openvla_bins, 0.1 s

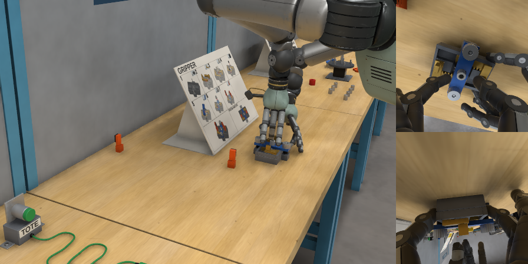R 258 34 1524, -27 90 -33, 91 13 -39, 65, tips 0 -43 145, 23 77 145, 0 40 146, -23 77 145. L 232 1 1461, -6 93 37, 19 -36 91, 32, tips 0 26 145, 23 -103 129, 0 -24 146, -23 -96 135. Base. Camera 619, 4 -93 -37

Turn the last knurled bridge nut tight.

128 128 128 128 128 128 102 128 128 128 128 128 128 128 128 128 128 128 128 133 129 126 130 91 113 65 128 128 128 128 128 128 128 128 128 128 128 128 128 128 128
